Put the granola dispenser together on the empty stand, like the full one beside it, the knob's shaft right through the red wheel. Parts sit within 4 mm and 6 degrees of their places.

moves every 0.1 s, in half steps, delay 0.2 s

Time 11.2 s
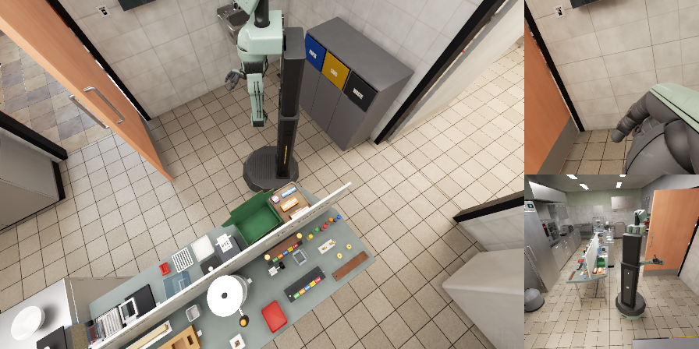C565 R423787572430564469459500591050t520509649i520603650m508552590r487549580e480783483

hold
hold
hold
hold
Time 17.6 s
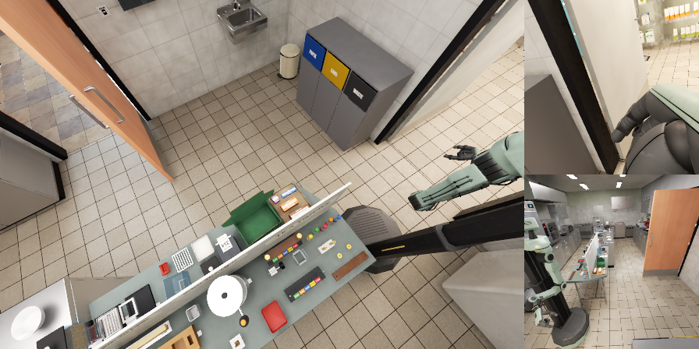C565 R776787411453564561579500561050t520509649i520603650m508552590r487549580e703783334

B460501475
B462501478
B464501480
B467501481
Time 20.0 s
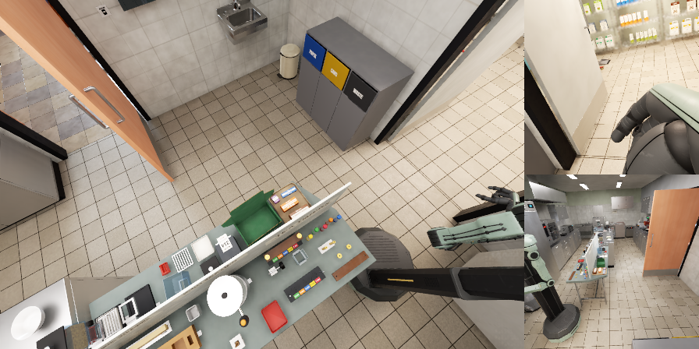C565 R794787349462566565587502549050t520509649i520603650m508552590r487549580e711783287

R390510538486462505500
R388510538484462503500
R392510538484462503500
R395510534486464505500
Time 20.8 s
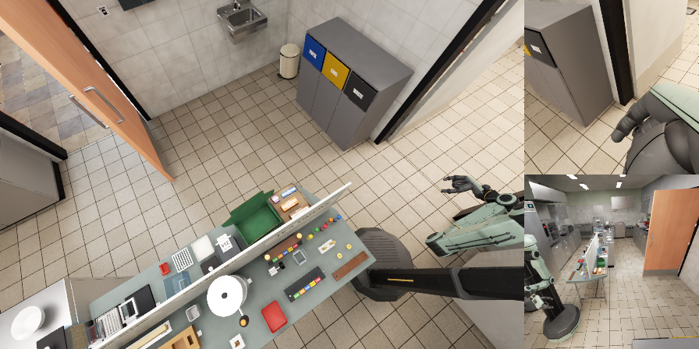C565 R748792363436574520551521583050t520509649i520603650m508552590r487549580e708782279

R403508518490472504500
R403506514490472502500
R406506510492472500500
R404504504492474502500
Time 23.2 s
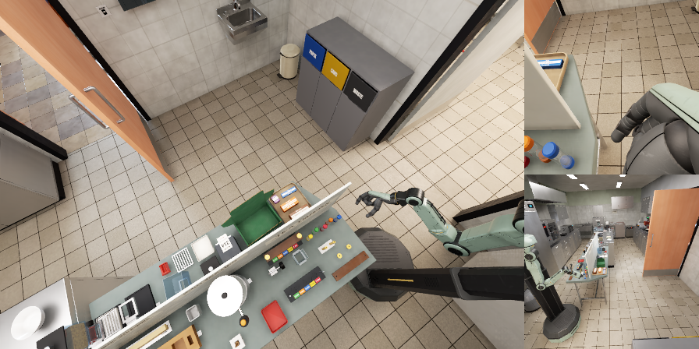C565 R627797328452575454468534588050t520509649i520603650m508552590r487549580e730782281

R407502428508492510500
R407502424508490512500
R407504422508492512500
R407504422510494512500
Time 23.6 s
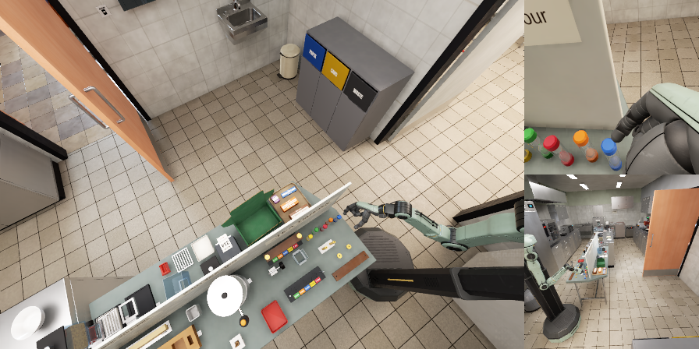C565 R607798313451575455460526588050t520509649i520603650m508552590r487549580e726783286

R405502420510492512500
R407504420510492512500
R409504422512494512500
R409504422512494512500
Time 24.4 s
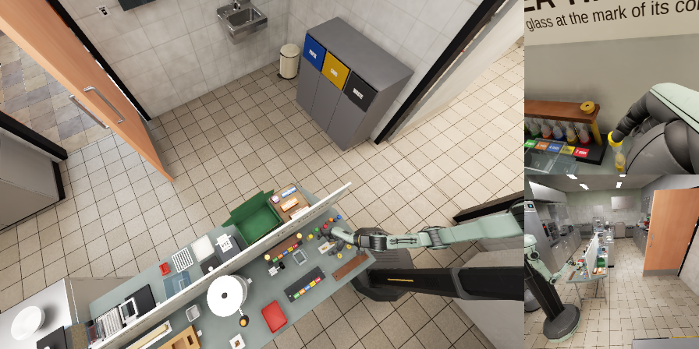C565 R568800279444573461448505585050t520509649i520603650m508552590r487549580e701781286

R483498485
R494500494
hold
hold
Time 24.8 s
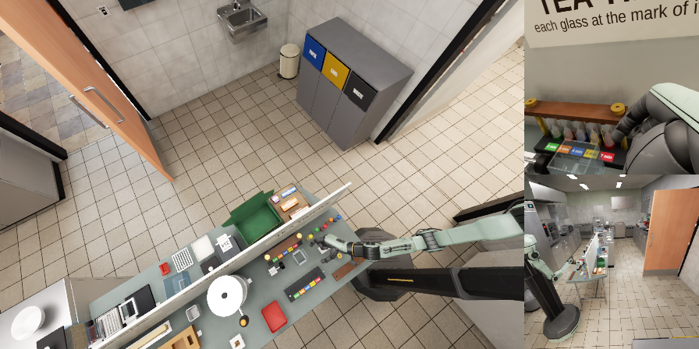C565 R559800272442572463447500585050t520509649i520603650m508552590r487549580e695779283

R490504504502500500500
R480510507
R466520511
R453530512
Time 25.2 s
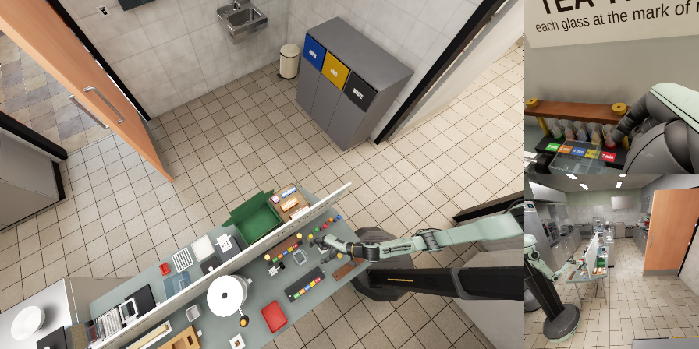C565 R558800272442572463447500585050t520509649i520603650m508552590r487549580e694779283

R454532506
R462532498
R470530491
R476526487
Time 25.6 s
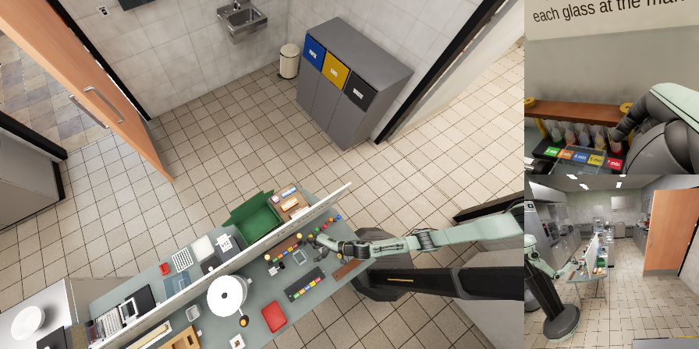C565 R549806274442572463446500584050t520509649i520603650m508552590r487549580e686777283

R482522489
R484518491
R490514494
R494508496
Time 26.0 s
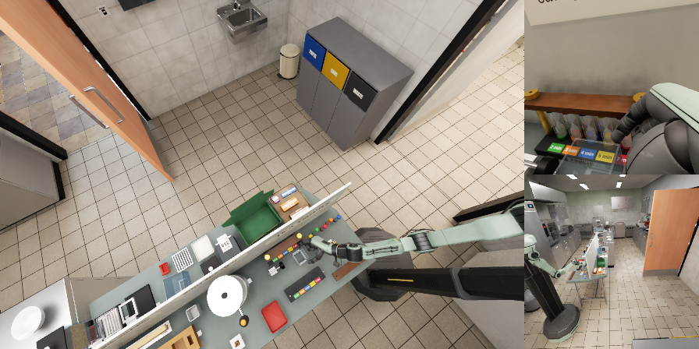C565 R544812271442572463447500584050t520509649i520603650m508552590r487549580e681775282

hold
hold
hold
R500500500t500503500i500497500
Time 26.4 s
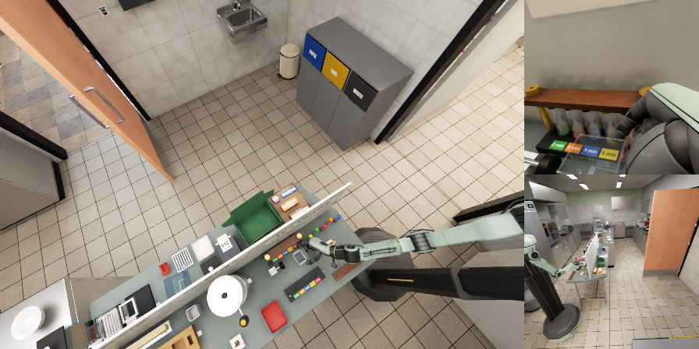C565 R542814270441572463447500585050t520509649i520603650m508552590r487549580e679774281

Rt500504500i500496500
Rt500505500i500496500
Rt500504500i500496500
Rt500504500i500496500
Rt500504500i500495500
Rt500504500i500495500
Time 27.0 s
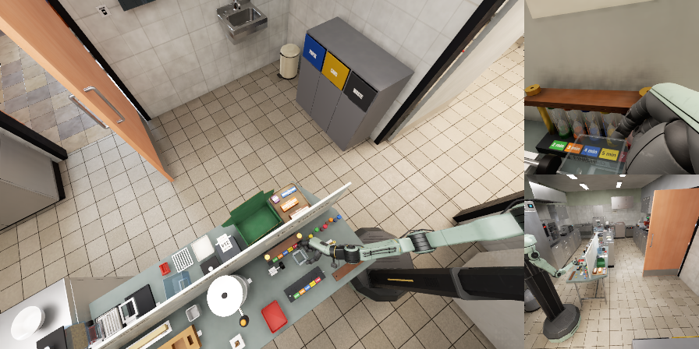C565 R542814270441572463447500585043t520513649i520599650m508552590r487549580e679774281

Rt500504500i500495500
Rt500504500i500495500
Rt500504500i500495500
Rt500500499i500499500
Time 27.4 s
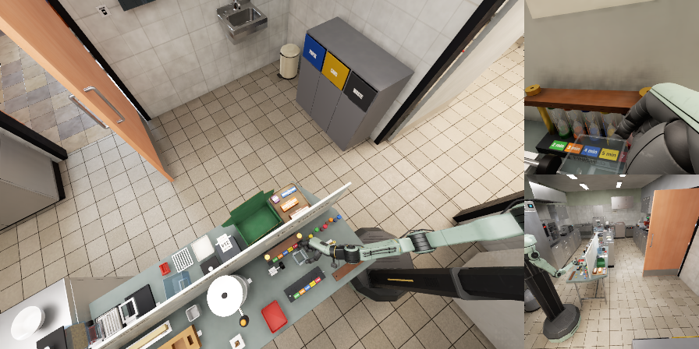C565 R542814270441572463447500585036t520518649i520593650m508552590r487549580e679774281

Rt500507499i500492499m500500498r500500498
Rt501515498i502485497m500499496r500500496
Rt501521497i502479496
R500498500m500500496r500500496
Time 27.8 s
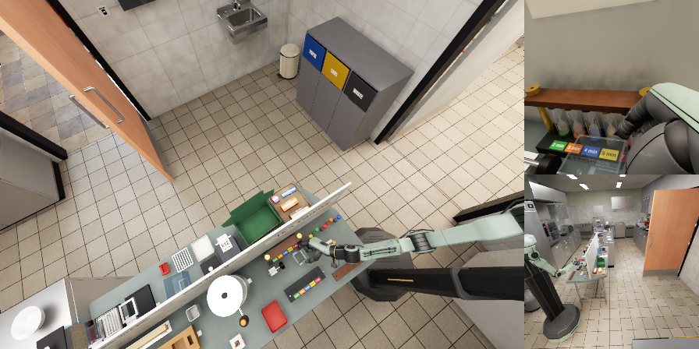C565 R542814270441572463447500585033t519519648i520591650m508552589r487549579e679774281

R500492500t502522496i503479496m500500496r500500497
R502480500m500500496r500500497
R504466498500502502500m500500496r500500497
R516450501502506502500i502479496m500500496r500501497
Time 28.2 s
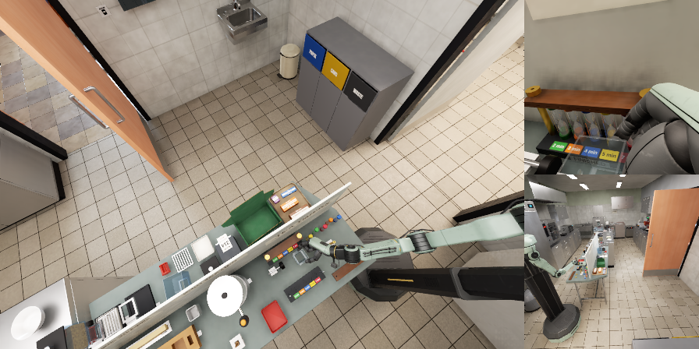C565 R542813270441572463447500585031t519520649i520589650m508552583r487549574e679774281

R534432507502512502500
R555426518500518502500m500500497r500501497
R573428531500522502500
R582434543502522502500m500501498r500501497
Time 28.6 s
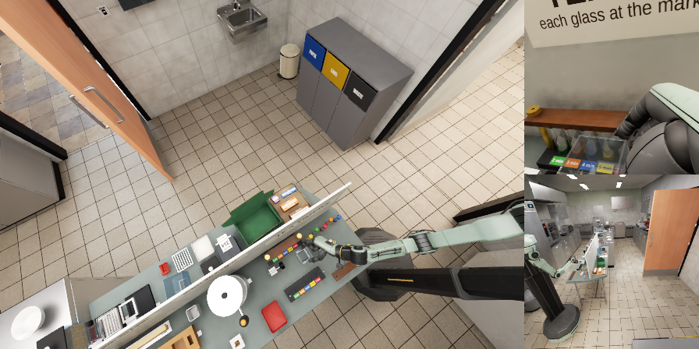C565 R547801272438572468452498588031t519521648i519590650m508552579r487550571e682775281

R584444555502522502500
R585454565500522500500
R587460570498522498500m500502499r499501499
R587466574500522498500
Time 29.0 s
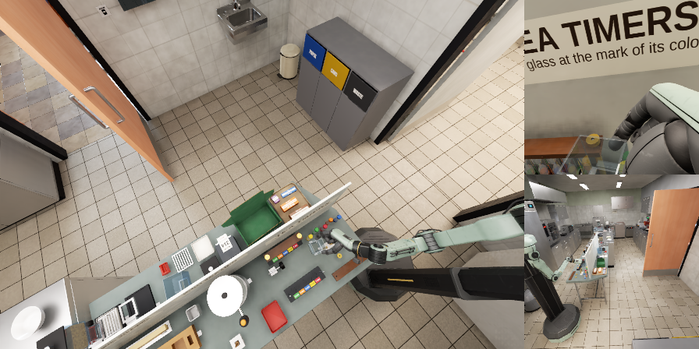C565 R564787283432571479468497595031t519521648i519590650m508553577r487551568e694779282

R587472576500524496500
R587476578500524496500
R587478578500524496500
R585482579500524496500
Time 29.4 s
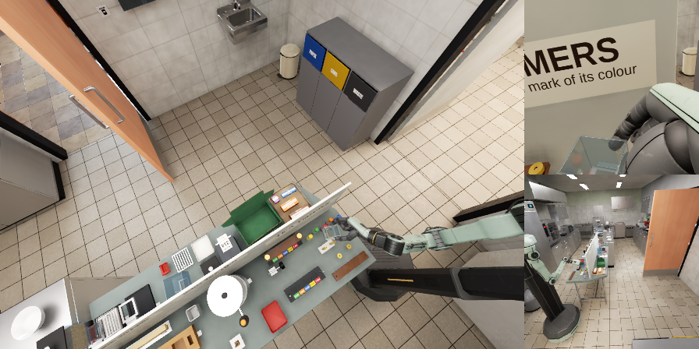C565 R583780299431572490484499599032t519521648i519590650m508554576r486551567e705782285

R583482581500526496500
R577482587500528494500
R568482593502528494500
R560482598502528496500
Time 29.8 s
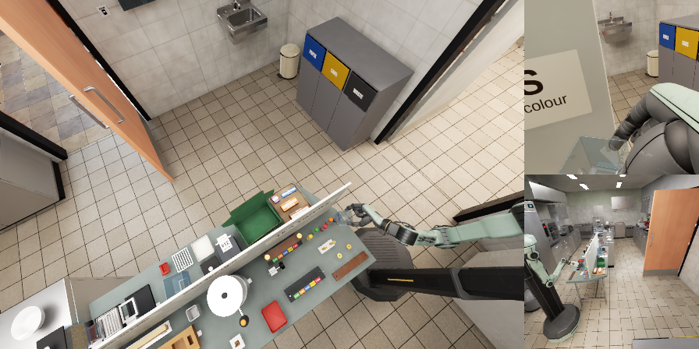C565 R602776317432573502502499600032t519521648i519590650m508554576r486551567e715783287

R552480604502528498500
R544478608502526498500
R538474608502524498500
R534470609502522498500
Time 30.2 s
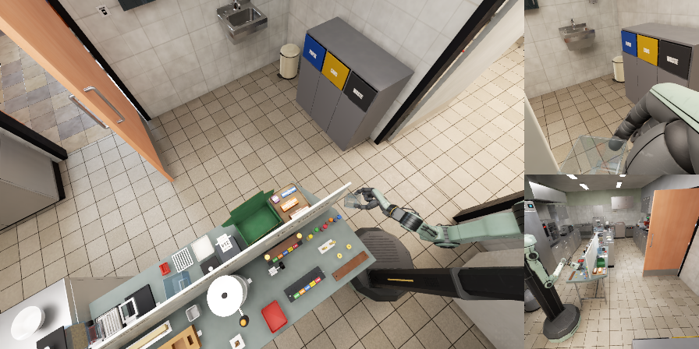C565 R614772339436575515521498598032t519521648i519590650m508554576r486551567e717783288

R534466609502520500500
R534464609502518502500
R534460609502516502500
R536458609502514502500
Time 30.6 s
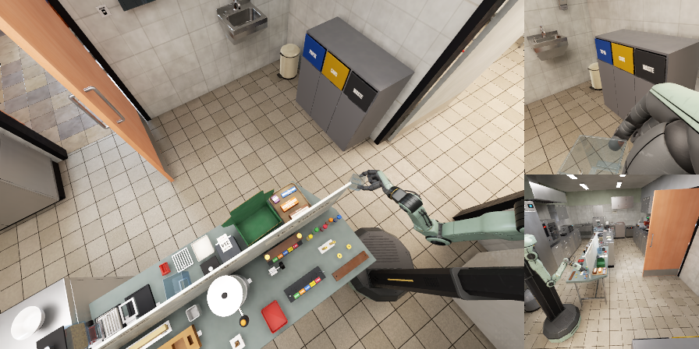C565 R622765363438575524535498594032t519521648i519590650m508554576r486551567e710782292

R536456607502512504500
R536456606502510504500
R538458604502510502500
R536460596502510502500
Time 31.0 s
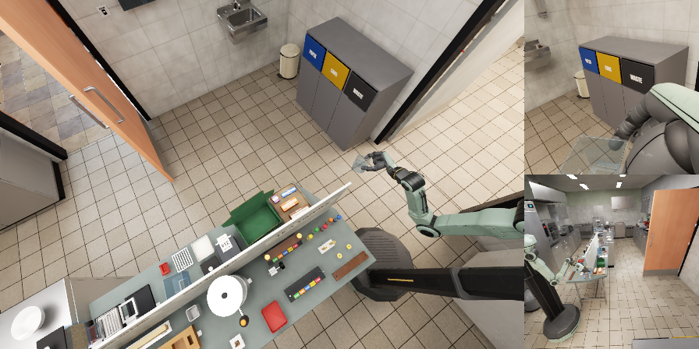C565 R629756386439573530543499590032t519521648i519590650m508554576r486551567e701780302

R531464583502508502500
R524474561502504502500
R515484537502504502500
R507490516
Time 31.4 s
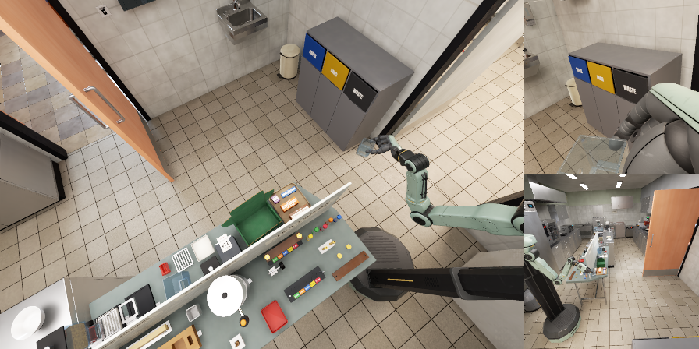C565 R636748406439572533548500588032t519521648i519590650m508554576r486551567e696776316

R502496506
hold
hold
hold
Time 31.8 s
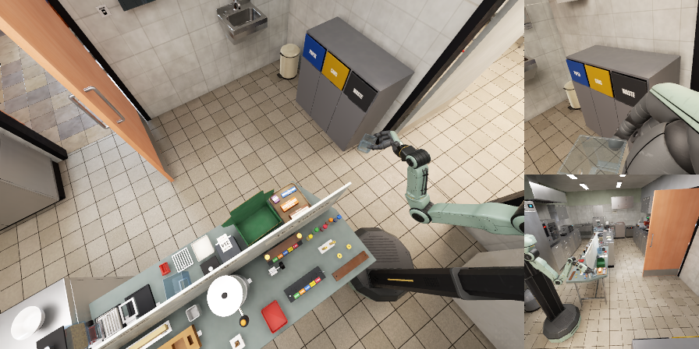C565 R637746409439572535549500587032t519521648i519590650m508554576r486551567e695775319

B501500501
B505500504
Rt501521496 B512500507
B518500511
B524500515
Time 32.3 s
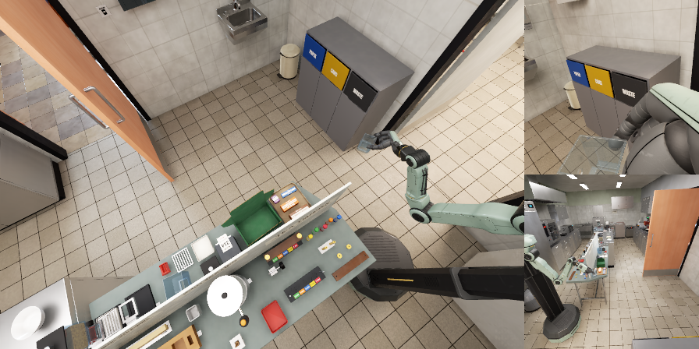C565 R637746409439572535549499587032t519521648i519590650m508554576r486551567e695775320

B529501519
B535501523
B539501524
B544501526
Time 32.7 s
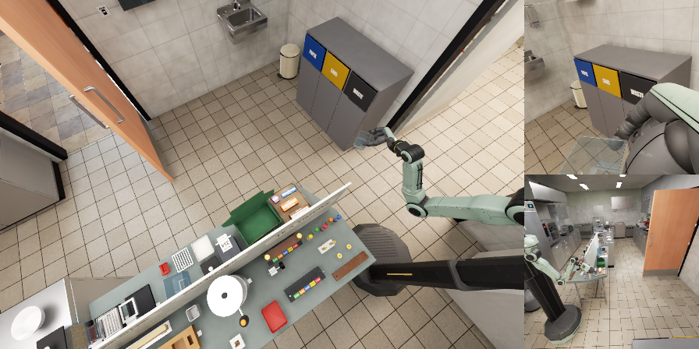C565 R630746416438572532545499589032t519521648i519590650m508554576r486551567e692775328

R500500502 B549501530
B553502533
R498500500 B556502536
B558502536
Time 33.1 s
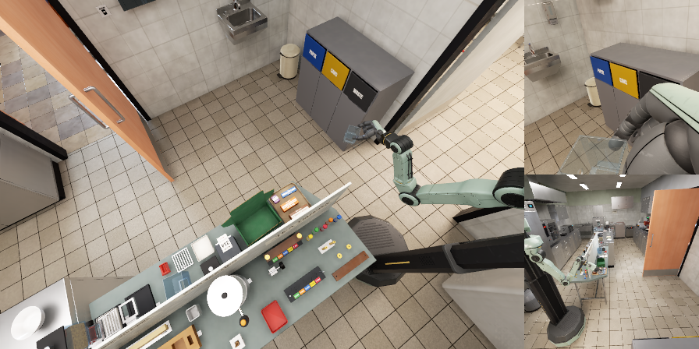C565 R617746427435572527537499593032t519521648i519590650m508554576r486551567e686775345

B561502537
B563502539
B564502540
B564503541
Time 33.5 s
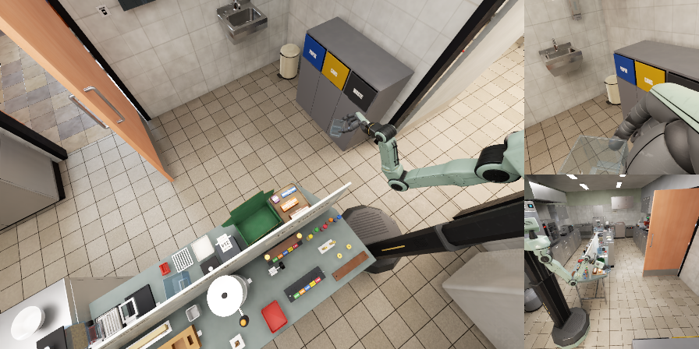C565 R598746439433572519527499596032t519521648i519590650m508554576r486551567e676775366

B565503541
B564503539
B563502538
B561502537
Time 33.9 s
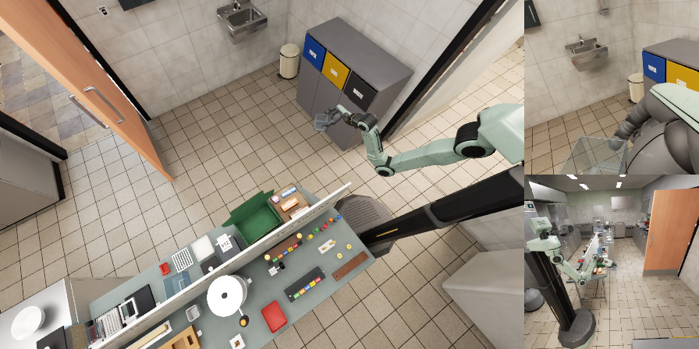C565 R575746451431572510514499599032t519521648i519590650m508554576r486551567e662775388

B559502537
B557502536
B553502533
B550502531
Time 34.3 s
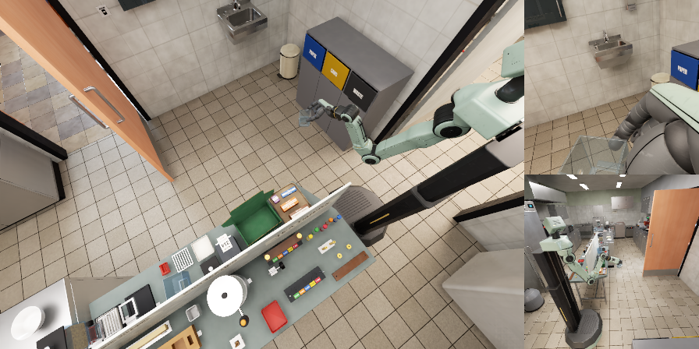C565 R553746460430572502502499600032t519521648i519590650m508554576r486551567e646775407

B545502528
B541501524
B536501520
R502498500 B531501519
